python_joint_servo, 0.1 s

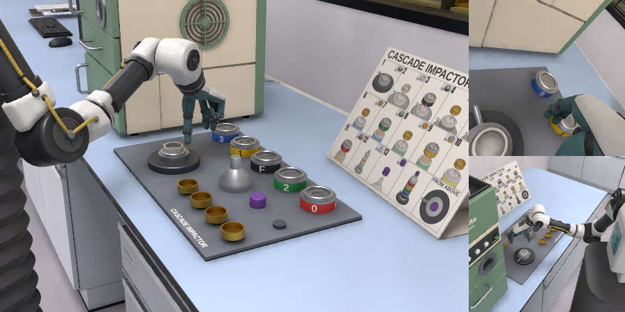R joints 8 20 106 23 -75 -1, 480 -312 95, -1 1 -100, 99 13 0, 86, tips 15 -4 125, 24 98 126, 6 97 125, -10 40 66, -22 39 60. Torso joints 417. Base. Camera -551 -1095 581, 77 51 -39, 56 -83 0
arm.servo_j([0.135, 0.351, 1.844, 0.397, -1.314, -0.024])
arm.gripper.move(0.086)
arm.move_thumb(0.015, -0.004, 0.125)
arm.move_index(0.024, 0.098, 0.126)
arm.move_middle(0.006, 0.097, 0.125)
arm.move_ring(-0.010, 0.040, 0.066)
arm.move_little(-0.022, 0.039, 0.060)
torso.move(0.417)
base.move(0.000, 0.000, 0.000)

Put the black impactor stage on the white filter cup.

arm.servo_j([0.205, 0.452, 1.696, 0.513, -1.240, -0.068])
arm.move_index(0.024, 0.097, 0.126)
arm.move_little(-0.021, 0.039, 0.060)
